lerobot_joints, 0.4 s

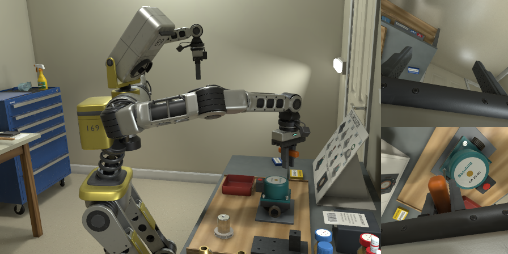R joints 103 16 -116 50 -66 81 86, 593 -163 169, 0 0 -100, -84 -55 0, 17. L joints 12 132 -1 93 133 -99 2, 311 448 404, 0 0 -100, 0 100 0, 110. Torso joints 400. Base. Camera 288 -1325 615, -1 97 -25, 100 0 -4
{"right_j1.pos": 103.4, "right_j2.pos": 16.1, "right_j3.pos": -116.5, "right_j4.pos": 50.5, "right_j5.pos": -65.6, "right_j6.pos": 81.4, "right_j7.pos": 86.4, "right_grip.pos": 16, "left_j1.pos": 11.8, "left_j2.pos": 132.2, "left_j3.pos": -0.6, "left_j4.pos": 93.2, "left_j5.pos": 132.6, "left_j6.pos": -99.2, "left_j7.pos": 2.1, "left_grip.pos": 100, "t1.pos": 400.0, "forward.pos": 0.0, "left.pos": 0.0, "turn_left.pos": 0.0}

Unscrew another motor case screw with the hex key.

{"right_j1.pos": 101.4, "right_j2.pos": 17.2, "right_j3.pos": -111.5, "right_j4.pos": 50.5, "right_j5.pos": -69.9, "right_j6.pos": 83.5, "right_j7.pos": 35.3, "right_grip.pos": 0, "left_j1.pos": 11.8, "left_j2.pos": 132.2, "left_j3.pos": -0.6, "left_j4.pos": 93.2, "left_j5.pos": 132.6, "left_j6.pos": -99.2, "left_j7.pos": 2.1, "left_grip.pos": 100, "t1.pos": 399.9, "forward.pos": -0.1, "left.pos": 0.0, "turn_left.pos": 0.0}
